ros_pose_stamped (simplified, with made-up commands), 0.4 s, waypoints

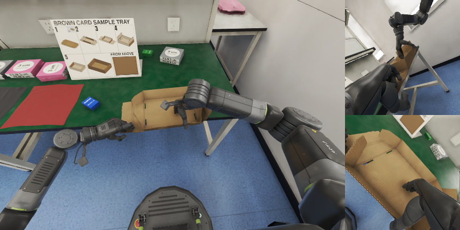R 471 -88 30, -22 -6 -97, 94 24 -23, 96, tips 16 -9 123, 21 104 125, 4 104 125, -12 107 122, -28 105 102. L 438 154 -7, 22 -51 -83, -34 76 -55, 19, tips 17 -23 107, 17 -71 108, 6 -44 74, -10 -40 66, -22 -39 60. Base. Head -6 46. Camera 146 -8 529, 57 -7 -82, -10 -99 2
right_pose: {position: {x: 0.4711, y: -0.0881, z: 0.0302}, orientation: {x: -0.609, y: -0.785, z: 0.092, w: 0.069}}
right_gripper: {position: 0.0960}
right_thumb: {thumb_x: 0.0157, thumb_y: -0.0085, thumb_z: 0.1231}
right_index: {index_x: 0.0213, index_y: 0.1042, index_z: 0.1247}
right_middle: {middle_x: 0.0037, middle_y: 0.1044, middle_z: 0.1252}
right_ring: {ring_x: -0.0124, ring_y: 0.1067, ring_z: 0.1216}
right_little: {little_x: -0.0284, little_y: 0.1045, little_z: 0.1022}
left_pose: {position: {x: 0.4377, y: 0.1539, z: -0.0072}, orientation: {x: -0.198, y: 0.937, z: -0.283, w: 0.057}}
left_gripper: {position: 0.0192}
left_thumb: {thumb_x: 0.0169, thumb_y: -0.0228, thumb_z: 0.1065}
left_index: {index_x: 0.0168, index_y: -0.0705, index_z: 0.1075}
left_middle: {middle_x: 0.0061, middle_y: -0.0435, middle_z: 0.0743}
left_ring: {ring_x: -0.0097, ring_y: -0.0400, ring_z: 0.0659}
left_little: {little_x: -0.0215, little_y: -0.0390, little_z: 0.0596}
base: {forward: 0.0000, left: 0.0000, turn_left: 0.000}
head: {pan: -0.101, tilt: 0.800}

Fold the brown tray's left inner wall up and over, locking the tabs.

right_pose: {position: {x: 0.4688, y: -0.0887, z: 0.0201}, orientation: {x: -0.605, y: -0.785, z: 0.107, w: 0.084}}
right_thumb: {thumb_x: 0.0157, thumb_y: -0.0070, thumb_z: 0.1236}
right_index: {index_x: 0.0215, index_y: 0.1059, index_z: 0.1241}
right_middle: {middle_x: 0.0058, middle_y: 0.1190, middle_z: 0.1231}
right_ring: {ring_x: -0.0124, ring_y: 0.1067, ring_z: 0.1213}
right_little: {little_x: -0.0284, little_y: 0.1047, little_z: 0.1023}
left_pose: {position: {x: 0.4500, y: 0.1535, z: -0.0075}, orientation: {x: -0.198, y: 0.934, z: -0.291, w: 0.060}}
left_gripper: {position: 0.0193}
left_thumb: {thumb_x: 0.0169, thumb_y: -0.0227, thumb_z: 0.1066}
left_index: {index_x: 0.0164, index_y: -0.0705, index_z: 0.1075}
left_middle: {middle_x: 0.0061, middle_y: -0.0435, middle_z: 0.0745}
left_little: {little_x: -0.0214, little_y: -0.0390, little_z: 0.0597}
head: {pan: -0.104, tilt: 0.800}
